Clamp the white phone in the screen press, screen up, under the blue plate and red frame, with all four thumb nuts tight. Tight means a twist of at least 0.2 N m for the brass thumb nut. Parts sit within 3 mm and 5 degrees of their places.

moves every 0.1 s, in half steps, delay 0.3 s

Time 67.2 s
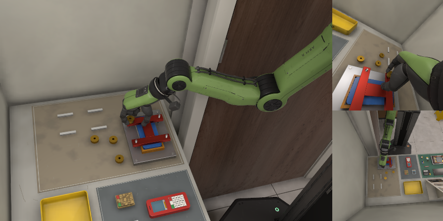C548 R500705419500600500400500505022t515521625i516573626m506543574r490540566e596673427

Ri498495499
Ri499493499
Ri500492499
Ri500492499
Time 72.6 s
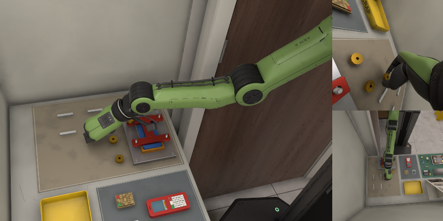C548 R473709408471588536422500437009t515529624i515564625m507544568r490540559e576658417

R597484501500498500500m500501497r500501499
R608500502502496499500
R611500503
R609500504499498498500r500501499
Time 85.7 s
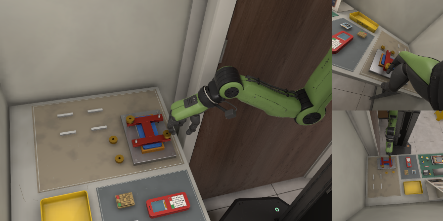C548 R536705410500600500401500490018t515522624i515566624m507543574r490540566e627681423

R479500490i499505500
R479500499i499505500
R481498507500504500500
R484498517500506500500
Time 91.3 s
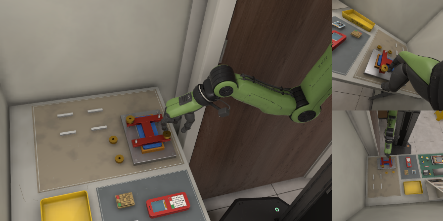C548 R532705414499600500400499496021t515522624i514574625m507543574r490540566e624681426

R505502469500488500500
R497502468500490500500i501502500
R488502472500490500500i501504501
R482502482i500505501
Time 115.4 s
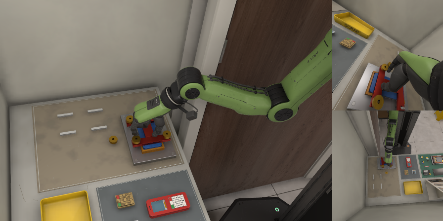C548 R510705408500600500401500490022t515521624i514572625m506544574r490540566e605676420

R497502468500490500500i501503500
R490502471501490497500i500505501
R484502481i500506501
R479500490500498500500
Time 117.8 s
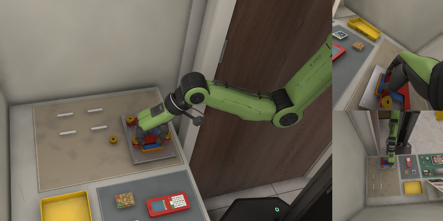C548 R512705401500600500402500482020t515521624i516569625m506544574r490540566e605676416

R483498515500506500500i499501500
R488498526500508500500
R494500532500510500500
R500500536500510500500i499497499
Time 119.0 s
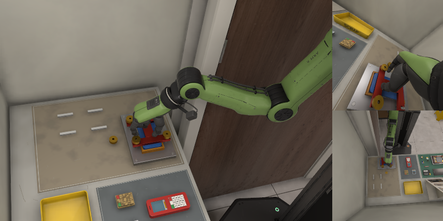C548 R510705408500600500400500490022t515521624i514572625m506544574r490540566e604676421

Ri501502501
Ri501503501
Ri500504501
R500502496502498499500i500505501
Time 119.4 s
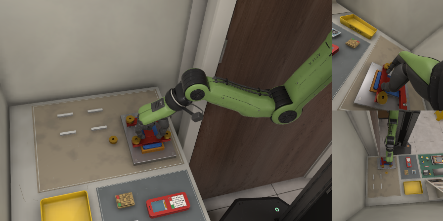C548 R512705406499600500401499488020t515521624i515568624m506544574r490540566e606677420

R500502487502494499500i500506501
R501502475500492500500i500506501
R496502469500490500500i500507501
R490502471499492498500i500508501
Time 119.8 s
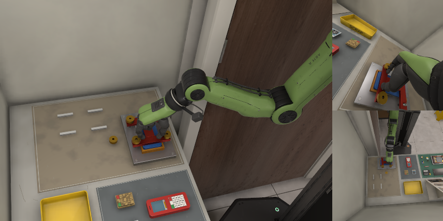C548 R512705406499600500401499487020t515521624i515568625m506544574r490540566e606677419

R481502480499494498500i500508501
R478502491i499507501
R479500499500500500500i499500500
R480498505500502500500i499498499
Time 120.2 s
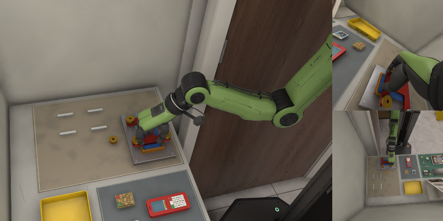C548 R512705401500600500402500482021t515521624i516570625m506544574r490540566e605676416

R487498504
Ri500497499
hold
hold
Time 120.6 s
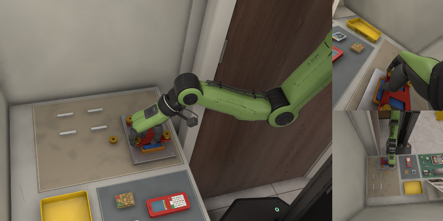C548 R508705400500600500402500481023t515521624i515575626m506544574r490540566e601675416

R496496497i499498500
R494490492500498500500
R495476494
R496468497501498502500i500500501
R490468503506490504500
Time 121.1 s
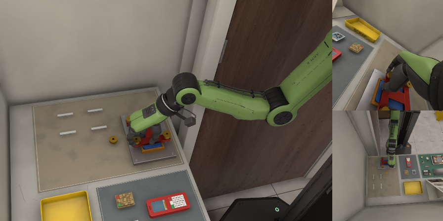C548 R507705400500600500402500481022t515521624i515572625m506544574r490540566e600674415

R481474507514482506500i500501500
R476484510520476508500
R472494512521474512500
R468498512524474513500
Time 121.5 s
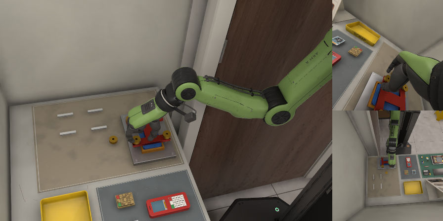C548 R505699400498600503403499476022t515521624i515573626m506544574r490540566e597672415

R467500514524474513500
R467502514524474513500
R469504513524474513500
R472508512523476511500
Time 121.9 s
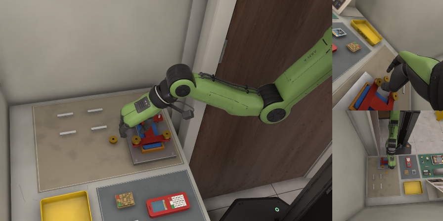C548 R498697403488598518409497458022t515521624i515573625m506544574r490540566e593671416

R474516511521480510500
R474532511515486508500
R475544512510492506500
R480548510506496504500
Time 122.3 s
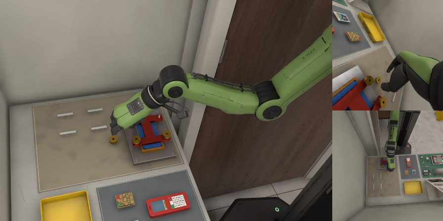C548 R492698406477593530418498443022t515521624i515573625m506544574r490540566e591670416

R486542507504498503500
R492526502
R498510501
hold
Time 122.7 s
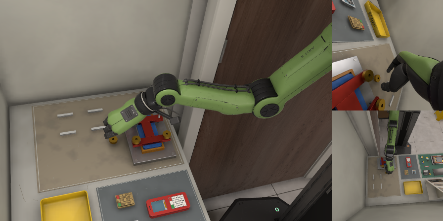C548 R486707408471589536422500437022t515521624i515573625m506544574r490540566e589668417

hold
R500514500
R502526499
R502530499
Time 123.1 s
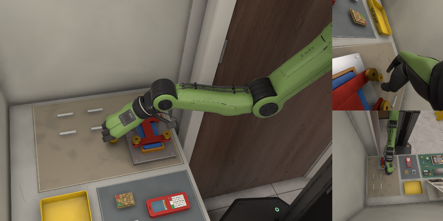C548 R486710409470588536422500437022t515521624i515573625m506544574r490540566e589668418

R500526500t500504500i500496500
R499518498i500495500
R500510500t500504500i500495500
Rt500504500i500495500
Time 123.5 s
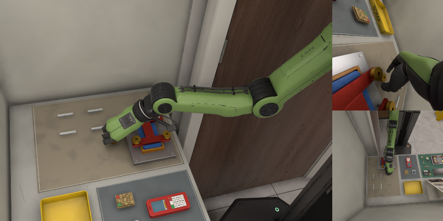C548 R486714409471588536422500437022t515521624i515573625m506544574r490540566e589668418

Ri500495500
Rt500504500i500494500
Rt500504500i500494500
Rt501500500i500498499
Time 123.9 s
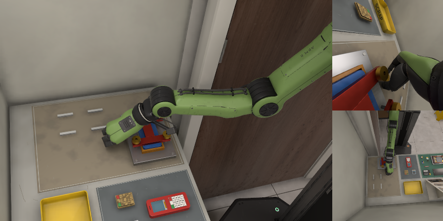C548 R486716409470588536422500437015t515525624i515568626m506544574r490540566e589668418

Rt501505499i501493498m500500499
R500500500t501511497i502488496m500500497r500500497
R500496500t501515496i502486496
R500488500t502512497i502489497m500500497r500500497
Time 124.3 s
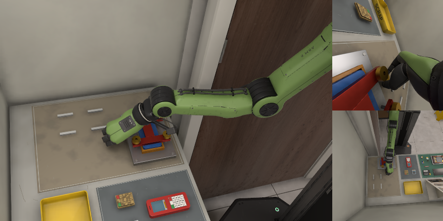C548 R486716409470588536422500437011t515527625i515564626m506544574r490540566e589668418

R503464501t501507498i501494498m500500497r500500497
R509440504t501506499i501495499m500500497
R522426513500502500500m500500497r500500497
R538432522502504499500i501494498m500500497r500501498
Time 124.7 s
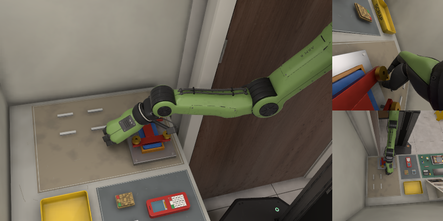C548 R486715409471588536422500437010t515528624i515562625m506544571r490540563e589668418

R560454535500506500500t501508498i501492498m500500497r500501498
R579480546500510500500t501510497i501491497m500500497r500501498
R588496552500512500500t501512497i501490497m500500497r500501498
R588500550500512500500i502488496m500501498
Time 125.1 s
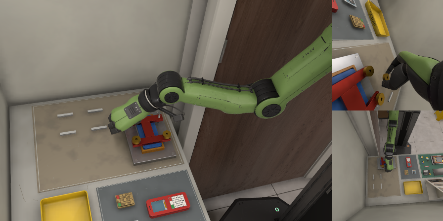C548 R490702411471588537421500438011t515528624i516563626m507544567r490540559e593671419

R579502546499512498500t502514496i502487496r500501499
R566504539501510497500r500501499
R548510530501508497500m500500499
R530516521500506500500t501509498i501491498
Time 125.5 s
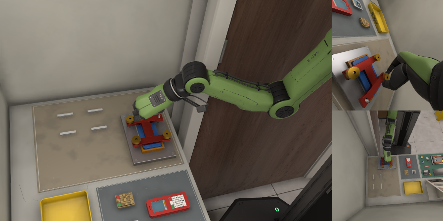C548 R508699421473588539417499444010t515528624i516563625m507545564r490542557e608677426

R517514512t501505499i500495499
R507508505m500500501r500500501
R504502503m500500502
hold
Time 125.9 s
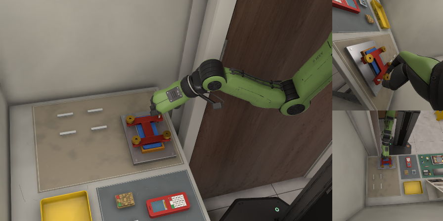C548 R519701427476588540414500449010t515529624i516563625m507545563r490543556e618680432

hold
R500500500
hold
hold
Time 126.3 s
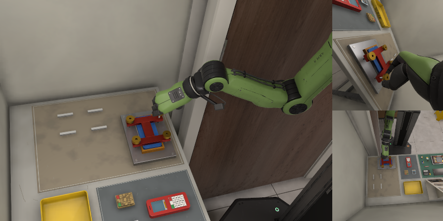C548 R520702428476588541413500450011t516528624i515563626m507545564r490543557e619680433

R500504500
R500510500
R500514500
R499514498
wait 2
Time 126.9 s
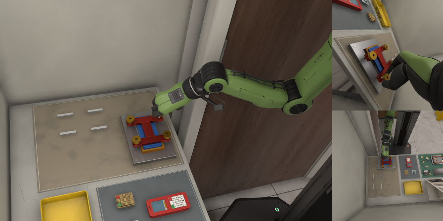C548 R520704428476588541413500450011t516528624i515563626m507545564r490543557e620680433

Rt500507498i501492498
R500502500t500506498i501494498
R500502500499502498500r500499501
R498500501491512496500t500506499
R496498502482522491500m500499501
R496498504479528490500
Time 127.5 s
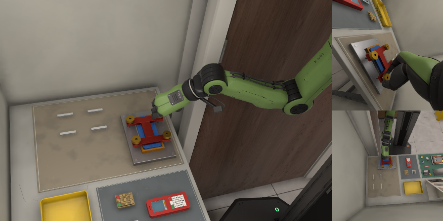C548 R520705428476588540414500450011t515528624i515563625m507545564r490543557e620680432

R496500504478530491500
R497500504479532493500
R498498505477532494500
R498500505478532495500t503506499
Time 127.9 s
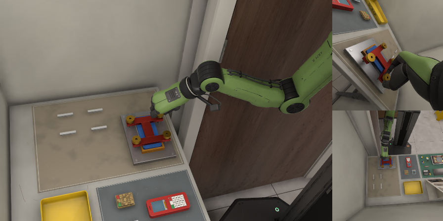C548 R519705428486593534408500462010t514528624i515563625m507544565r490542558e617679433

R498500505479532497500
R498500505479532499500
R501500506479534499500
R501500506478534500500
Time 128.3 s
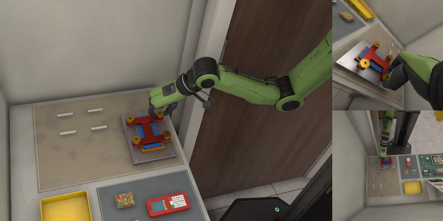C548 R519705428497598520401500484010t513528624i515563625m507544565r490542558e613678434

R500500504479532502500
R502500504479532504500
R503500505480532505500
R503500505479532506500
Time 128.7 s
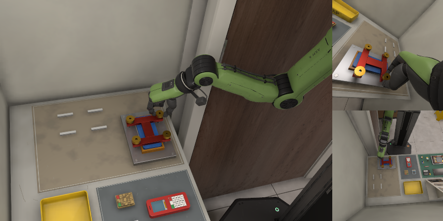C548 R519705429500600503401500512010t515528624i515563625m507544565r490542558e613678436

R503500505478532509500t502507498i501492498
R504500504478530509500t502505499i501494499
R504500504479530511500
R504502504478528513500t501506498i500493498
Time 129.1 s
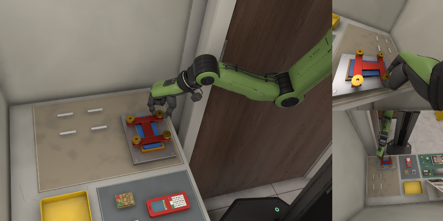C548 R519705429496599490405500531010t515529624i515564625m507544565r490542558e615678438

R504502504478526513500t501505499i500494499
Rt500502500i500498500
Rt500499500i500501500
R500500500502498499500t500498500i500502500
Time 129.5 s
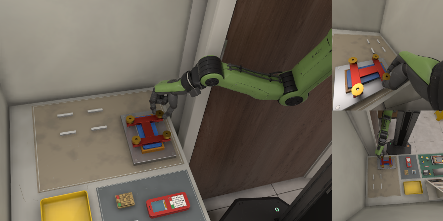C548 R520705429483595474415500553010t515529624i515564625m507544565r490542558e621679441

R499500498505494497500t500497500i500503500
R498498496513486494500t500496500i500504500
R498498496518478491500t500495500i500506500m500500502r500499504
R499500494522472491500r500499505
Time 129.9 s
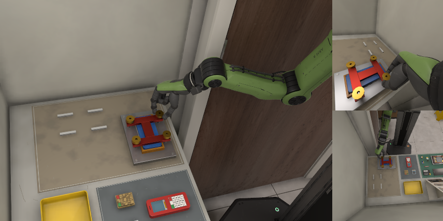C548 R520705429481594472417500556013t515527624i515566626m507544565r490542558e621679441

R499502494522470491500m499500506r500499505
R500500496522470491500m499500506r500499504
R500500496521472492500m500500506
R499500494521472492500m500500502r500500502
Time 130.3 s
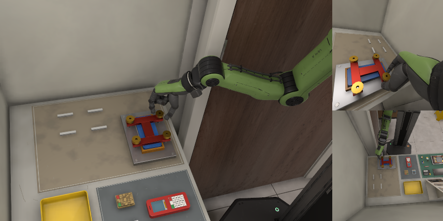C548 R520705429490598482409498541021t515522624i515572626m507544567r490541562e617679439

R502500495519472493500m500500502
R511500495513482494500m500500501
R521500496505492497500
R517500498
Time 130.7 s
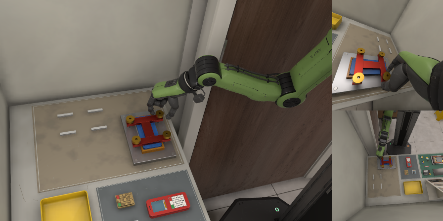C548 R520705429497600495403499524021t515522624i515573626m506544573r490540565e615678437

Ri500496499
R504500498i500493498
Ri501491498
R505500502i501490499
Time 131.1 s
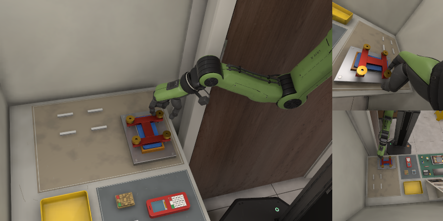C548 R523705428500600500401500515024t515522624i515578626m506544574r490540566e616679437

R508500512500506500500i501489499
R512500519500508500500i501488499
R518500518500508500500i501487498
R523500511
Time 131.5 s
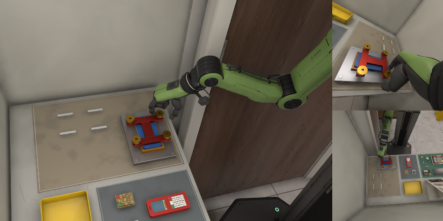C548 R523705428500600500401500515024t515521624i515578626m506544574r490540566e617679437

R526500503i501488498
R524500495
R519500484500496500500
R511500477500492500500i501497500
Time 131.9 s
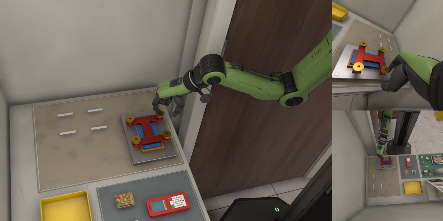C548 R526705432500600500402500519021t515521624i515572625m506543574r490540566e620679440

R503500474500490500500i501501501
R497502472500490500500i500504501
R488502472499490498500i500506501
R484502477499492498500i500508502
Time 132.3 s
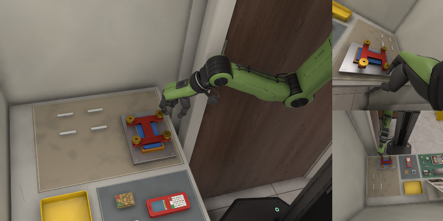C548 R530705429500600500401500516017t515522624i516563624m506543574r490540566e623680438

R479500486i499508502
R479500497i499507501
R480500505500502500500i499502500
R484498512500504500500
